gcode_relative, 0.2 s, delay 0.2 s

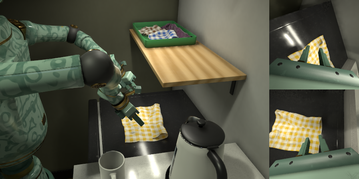R 521 -12 96, 55 6 -83, 25 -96 10, 31. L 556 226 104, 58 -1 -82, 60 -68 43, 31. Base. Camera 348 -768 679, 18 86 -48, 98 -21 -1

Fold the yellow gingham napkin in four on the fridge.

T1 G91 G1 X-7.0 Y0.4 Z-1.5 A0.5 B0.7 C-2.2 S30.8
T2 G91 G1 X-12.0 Y-3.8 Z-1.2 A4.1 B1.4 C-4.9 S33.9
